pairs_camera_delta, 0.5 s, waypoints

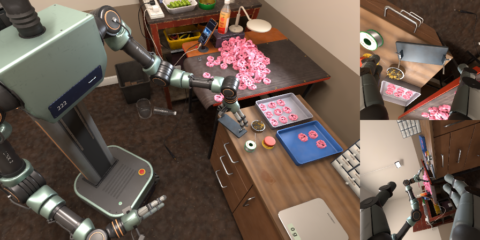R -72 301 778, 83 -40 38, -17 47 87, 100, tips 0 -59 146, 12 58 146, -12 58 147. L 266 -12 1087, 22 56 80, -64 -54 55, 126, tips 0 86 138, 12 -85 140, -12 -85 140. Camera 1605, -1 -62 -79

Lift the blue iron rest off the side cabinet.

R: position x=+0 y=+0 z=+0 grip=+1 thumb thumb_x=+0 thumb_y=+0 thumb_z=+0 index index_x=+0 index_y=+0 index_z=+0 middle middle_x=+0 middle_y=+0 middle_z=+0 | L: position x=+19 y=+24 z=+55 rotation rx=+2.5 ry=+0.1 rz=+2.4 thumb thumb_x=+0 thumb_y=+0 thumb_z=+0 index index_x=+0 index_y=+0 index_z=+0 middle middle_x=+0 middle_y=+0 middle_z=+0
